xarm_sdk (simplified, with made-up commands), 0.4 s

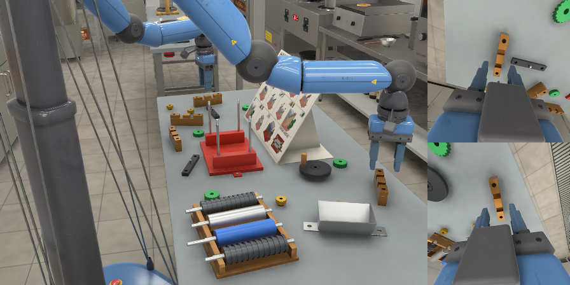R 396 -661 85, 0 0 -100, 46 -89 0, 45. L 626 144 88, 0 0 -100, -47 -88 0, 45. Base. Camera -579 -974 600, 67 61 -42, 66 -75 -4
right.set_servo_cartesian([395.8, -660.6, 85.4, -179.9, 0.1, 27.3])
right.set_gripper_position(411)
left.set_servo_cartesian([626.4, 144.3, 88.1, -179.9, 0.3, -28.2])
left.set_gripper_position(410)
base.move(0.0, 0.0, 0.0)

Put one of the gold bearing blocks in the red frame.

right.set_servo_cartesian([395.7, -660.4, 85.6, -179.9, 0.1, 27.3])
left.set_servo_cartesian([628.0, 142.5, 83.8, -179.9, 0.0, -28.1])
base.move(0.0, 0.1, 0.0)
